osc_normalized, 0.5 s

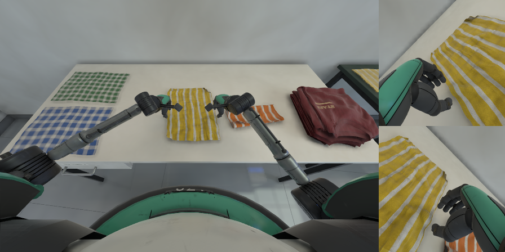R 500 -141 874, 9 1 -100, 99 13 10, 34, tips 15 22 124, 21 71 125, 4 72 125, -13 72 121, -28 74 109. L 499 111 872, 9 -1 -100, -99 13 -9, 34, tips 15 -22 124, 21 -71 125, 4 -71 125, -12 -72 122, -28 -74 109. Base. Head 0 54. Camera 94 0 1369, 54 0 -84, 0 -100 0

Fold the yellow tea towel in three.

[-0.435, 0.032, -0.232, -0.009, 0.086, -0.068, 0.29, 0.000, 0.000, 0.000, 0.000, 0.000, 0.000, 0.000, 0.000, 0.000, 0.000, 0.000, 0.000, 0.000, 0.000, 0.000, -0.425, -0.106, -0.227, -0.002, 0.075, 0.112, 0.29, 0.000, 0.000, 0.000, 0.000, 0.000, 0.000, 0.000, 0.000, 0.000, 0.000, 0.000, 0.000, 0.000, 0.000, 0.000, 0.000, 0.000, 0.000, 0.000, 0.000]
